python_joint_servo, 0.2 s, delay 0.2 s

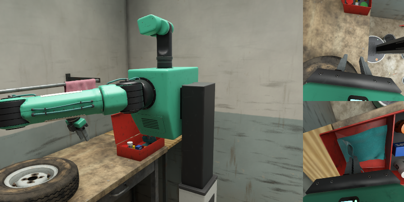R joints 64 74 -98 114 -125 69 -126, 448 -453 77, 8 -21 -97, 6 98 -21, 3. L joints 84 57 -95 124 -86 61 -31, 461 152 251, -3 -42 -91, -100 8 0, 38. Torso joints 833. Base. Camera -492 971 656, 53 -83 -17, -84 -54 -2
right.servo_j([1.118, 1.293, -1.714, 1.991, -2.180, 1.209, -2.202])
right.gripper.move(0.003)
left.servo_j([1.471, 0.987, -1.665, 2.159, -1.504, 1.068, -0.533])
left.gripper.move(0.038)
torso.move(0.833)
base.move(0.000, 0.000, 0.000)

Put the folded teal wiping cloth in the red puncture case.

right.servo_j([1.081, 1.224, -1.718, 1.994, -2.216, 1.219, -2.108])
right.gripper.move(0.000)
